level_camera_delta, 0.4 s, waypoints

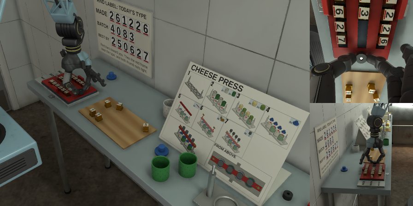R -317 681 1119, 1 100 1, 72 -1 69, 20, tips 0 -23 175, 30 96 176, 0 20 177, -30 100 174. Camera 735, 0 56 83, 100 -1 0

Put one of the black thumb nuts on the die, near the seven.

R500500501500500500503t500499500i500501500m500501500r500500500
